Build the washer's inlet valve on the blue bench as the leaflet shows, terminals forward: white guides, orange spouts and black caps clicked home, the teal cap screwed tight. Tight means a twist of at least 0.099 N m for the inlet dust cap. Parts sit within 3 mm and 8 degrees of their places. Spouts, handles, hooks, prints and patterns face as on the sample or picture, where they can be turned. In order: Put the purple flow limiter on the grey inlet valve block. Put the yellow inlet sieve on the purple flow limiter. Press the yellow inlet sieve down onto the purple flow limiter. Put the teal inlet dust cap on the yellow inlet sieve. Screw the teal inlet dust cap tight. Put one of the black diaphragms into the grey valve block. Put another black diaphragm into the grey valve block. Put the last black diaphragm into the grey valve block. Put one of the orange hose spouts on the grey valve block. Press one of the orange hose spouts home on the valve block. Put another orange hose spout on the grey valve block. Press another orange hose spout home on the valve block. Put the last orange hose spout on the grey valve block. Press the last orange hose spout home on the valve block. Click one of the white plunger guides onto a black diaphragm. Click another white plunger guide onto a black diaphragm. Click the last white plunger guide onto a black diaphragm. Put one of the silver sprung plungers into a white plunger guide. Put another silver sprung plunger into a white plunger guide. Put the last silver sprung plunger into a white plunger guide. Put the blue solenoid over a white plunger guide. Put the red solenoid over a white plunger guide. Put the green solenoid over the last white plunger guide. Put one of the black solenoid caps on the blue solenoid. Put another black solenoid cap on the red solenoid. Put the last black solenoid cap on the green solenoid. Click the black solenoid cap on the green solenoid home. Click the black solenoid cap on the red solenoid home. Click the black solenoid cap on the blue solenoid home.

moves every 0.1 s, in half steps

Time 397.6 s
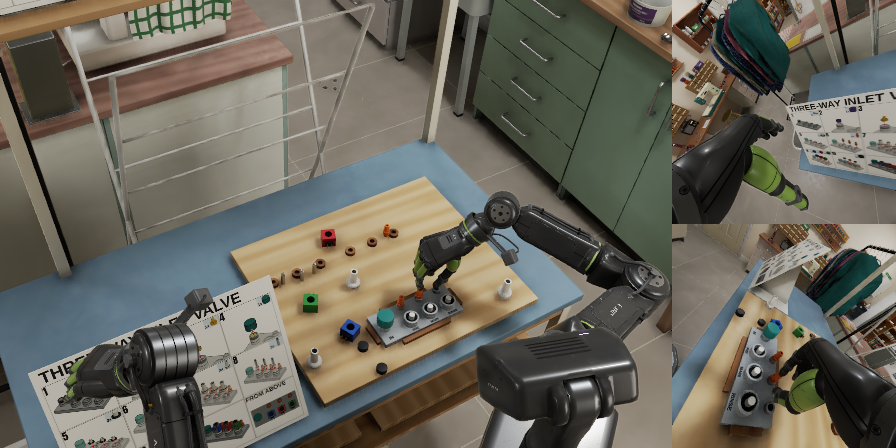C547 R563805492485599496405484474009t515530624i515564625m507543574r490540566l478539559e657775466 L441732381500600500591500459096t515512623i521394624m504394625r487393622l472396602e482725309

R499474496
R501470496
R500462498500502500500i500501500e493502507
R497454505500506500500t500499500i500502500
R490458518498516498500
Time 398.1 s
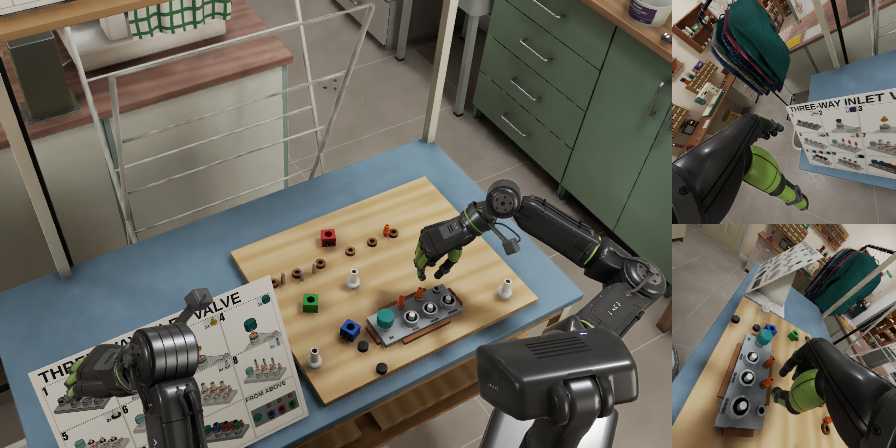C547 R563796492485599497404485476009t515530624i515564625m507543574r490540566l478539559e655774468 L441732380500600500591500459096t515512623i521394624m504394625r487393622l472396602e482725309

R485470534499530496500
R477490550499544496500
R473508564497556493500
R469518573497562493500
R468522577501564494500e472482525
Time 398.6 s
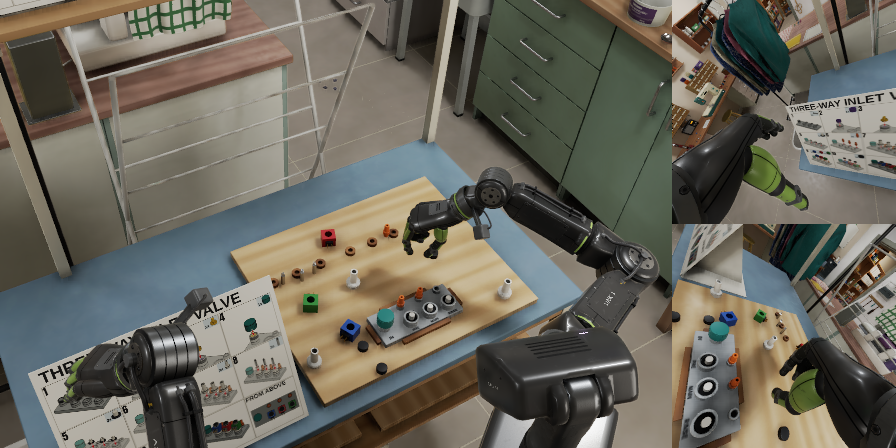C547 R557795507490599498402490518010t515529624i515565625m507543574r490540566l478539559e651768473 L441732381500600500591500459096t515512623i521394624m504394625r487393622l472396602e482725309

R468524577501566496500e470482527
R468522577503568496500e461478531
R468524575503566496500
R468522575503564496500
R471522570503560496500
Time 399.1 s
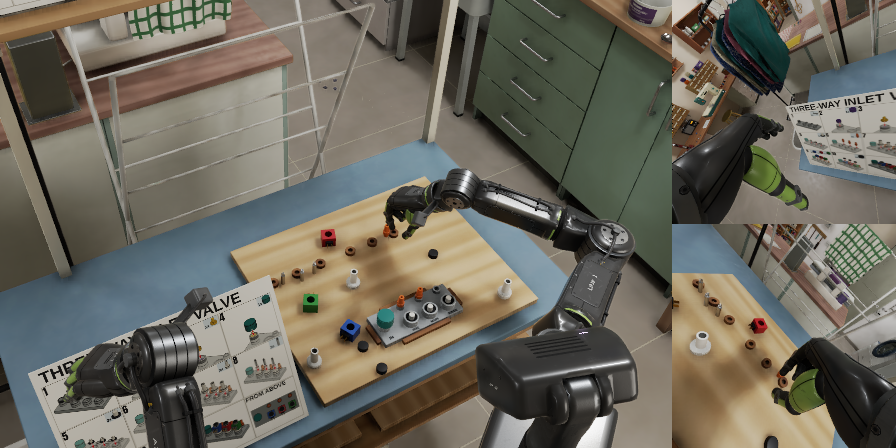C547 R548802528494600502429494570010t515529624i515565625m507543574r490540566l478539559e639762482 L441732381500600500591500459096t515512623i521394624m504394625r487393622l472396602e482725309

R476516558505552497500
R483510541504538499500
R491506525504524499500
R498502510
hold
